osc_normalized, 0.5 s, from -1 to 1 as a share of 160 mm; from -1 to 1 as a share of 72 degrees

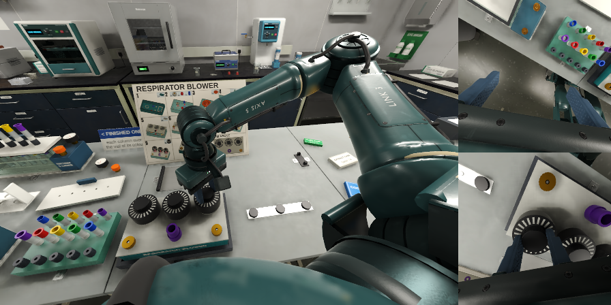R 346 -85 119, 0 1 -100, -38 92 0, 37. L 373 424 265, 0 0 -100, 0 -100 0, 110. Base. Head -26 41. Camera 105 -36 475, 68 -33 -66, -43 -90 0

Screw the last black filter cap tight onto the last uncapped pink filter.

[-0.007, -0.005, -0.019, 0.000, 0.000, 0.000, 0.50, 0.000, 0.000, 0.000, 0.000, 0.000, 0.000, -1.00, 0.000, 0.000, 0.000, 0.000, 0.000]
